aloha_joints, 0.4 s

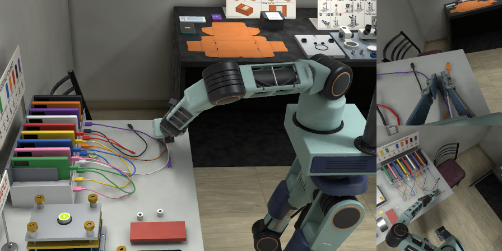R joints -31 76 -46 109 139 -10 137, 484 -278 32, 11 -77 -62, -99 -14 0, 14. Torso joints 420. Base. Camera 532 1285 1041, -8 -84 -53, -100 7 4
[-0.540, 1.332, -0.804, 1.903, 2.427, -0.175, 2.388, 0.10, 0.420, 0.000, 0.000, 0.000]

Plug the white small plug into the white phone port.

[-0.554, 1.383, -0.817, 1.901, 2.435, -0.141, 2.416, 0.15, 0.420, 0.000, 0.000, 0.000]
